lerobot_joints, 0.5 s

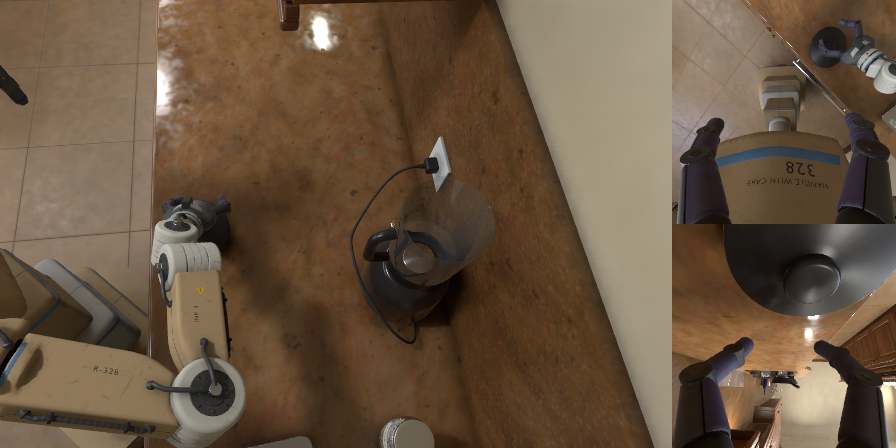R joints 44 59 -70 120 -32 -30 -13, 411 -203 83, 52 45 -72, -66 75 0, 65, tips 0 -41 146, 0 41 146. L joints 162 -21 -120 67 -55 83 -82, 282 -35 463, 0 0 -100, 0 -100 0, 126, tips 0 75 146, 0 -74 147. Torso joints 649. Camera 198 -628 969, 36 18 -91, 61 -79 8
{"right_j1.pos": 44.2, "right_j2.pos": 59.3, "right_j3.pos": -70.0, "right_j4.pos": 119.7, "right_j5.pos": -31.7, "right_j6.pos": -29.6, "right_j7.pos": -13.3, "right_grip.pos": 52, "right_thumb_x.pos": 0.0, "right_thumb_y.pos": -41.2, "right_thumb_z.pos": 146.5, "right_index_x.pos": 0.0, "right_index_y.pos": 40.6, "right_index_z.pos": 146.5, "left_j1.pos": 162.2, "left_j2.pos": -21.0, "left_j3.pos": -119.7, "left_j4.pos": 67.2, "left_j5.pos": -55.0, "left_j6.pos": 83.1, "left_j7.pos": -82.5, "left_grip.pos": 100, "left_thumb_x.pos": 0.0, "left_thumb_y.pos": 74.6, "left_thumb_z.pos": 146.0, "left_index_x.pos": 0.0, "left_index_y.pos": -74.1, "left_index_z.pos": 146.5, "t1.pos": 648.8}

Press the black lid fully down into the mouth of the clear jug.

{"right_j1.pos": 38.8, "right_j2.pos": 72.5, "right_j3.pos": -69.5, "right_j4.pos": 131.2, "right_j5.pos": -26.7, "right_j6.pos": -26.7, "right_j7.pos": -15.6, "right_grip.pos": 52, "right_thumb_x.pos": 0.0, "right_thumb_y.pos": -41.7, "right_thumb_z.pos": 146.5, "right_index_x.pos": 0.0, "right_index_y.pos": 41.1, "right_index_z.pos": 146.4, "left_j1.pos": 162.1, "left_j2.pos": -21.0, "left_j3.pos": -119.8, "left_j4.pos": 67.2, "left_j5.pos": -55.0, "left_j6.pos": 83.0, "left_j7.pos": -82.5, "left_grip.pos": 100, "left_thumb_x.pos": 0.0, "left_thumb_y.pos": 74.6, "left_thumb_z.pos": 146.0, "left_index_x.pos": 0.0, "left_index_y.pos": -74.1, "left_index_z.pos": 146.5, "t1.pos": 648.8}
